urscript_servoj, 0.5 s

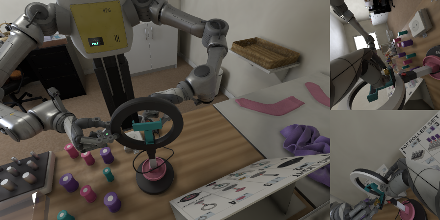R joints 44 50 -46 93 -122 6 -86, 701 -53 1064, 19 98 -9, 98 -19 -1, 3, tips 17 41 132, 18 72 134, 7 49 68, -11 47 60. L joints 62 52 -75 82 -20 42 13, 691 52 1021, 61 -66 -44, 73 69 -2, 6, tips 17 -38 132, 19 -73 135, 7 -48 68, -11 -46 60. Torso joints 747. Base. Camera 1039 -23 1405, -70 26 -66, 37 93 -3
servoj([0.7614, 0.8695, -0.8016, 1.6288, -2.1242, 0.1124, -1.5086]) # right
rq_move(247) # right
set_thumb([0.017, 0.041, 0.132]) # right
set_index([0.018, 0.072, 0.134]) # right
set_middle([0.007, 0.049, 0.068]) # right
set_ring([-0.011, 0.047, 0.060]) # right
servoj([1.0901, 0.9151, -1.3150, 1.4308, -0.3555, 0.7354, 0.2353]) # left
rq_move(239) # left
set_thumb([0.017, -0.038, 0.132]) # left
set_index([0.019, -0.073, 0.135]) # left
set_middle([0.007, -0.048, 0.068]) # left
set_ring([-0.011, -0.046, 0.060]) # left
set_torso([0.747])
set_base([0.000, 0.000, 0.0000])

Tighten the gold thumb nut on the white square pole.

servoj([0.7659, 0.8736, -0.8084, 1.6276, -2.1212, 0.1067, -1.5073]) # right
rq_move(255) # right
set_thumb([0.013, 0.080, 0.108]) # right
set_index([0.027, 0.016, 0.098]) # right
set_middle([0.007, 0.048, 0.068]) # right
servoj([1.0870, 0.9182, -1.3153, 1.4535, -0.3608, 0.7043, 0.2485]) # left
rq_move(231) # left
set_thumb([0.016, -0.037, 0.131]) # left
set_index([0.016, -0.077, 0.135]) # left
set_base([0.000, 0.000, 0.0002])
